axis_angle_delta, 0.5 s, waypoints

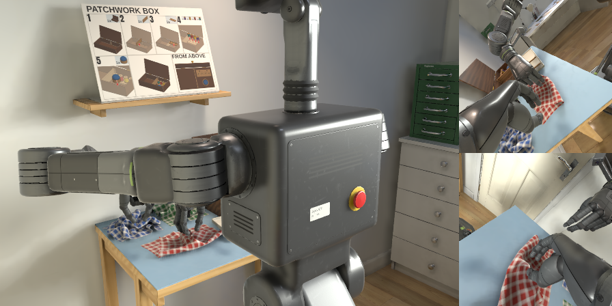R 473 -22 54, 0 3 -100, -5 100 3, 23, tips 15 28 124, 24 66 125, 7 66 125, -10 40 65, -21 39 58. L 512 130 118, -2 -10 -99, 16 98 -10, 16, tips 16 -33 123, 23 -63 125, 6 -65 124, -10 -40 65, -21 -40 58. Base. Camera -540 554 604, 79 -56 -26, -59 -81 -2

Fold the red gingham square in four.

right position: 1.5 -2.0 1.8; rotation: -0.01 0.03 1.00 9.7; gripper: 2.4; thumb: 0.0 0.0 0.0; index: 0.0 0.0 0.0; middle: 0.0 -0.1 0.0; ring: 0.0 0.0 0.0; little: 0.0 0.0 0.1
left position: 0.9 -1.6 -2.1; rotation: 0.21 -0.07 -0.97 9.4; gripper: 2.4; thumb: 0.0 0.6 0.2; index: 0.0 -0.3 0.0; middle: 0.0 -0.2 0.1; ring: 0.0 0.0 0.1; little: 0.0 0.0 0.1
base: 0.0 0.0 0.0
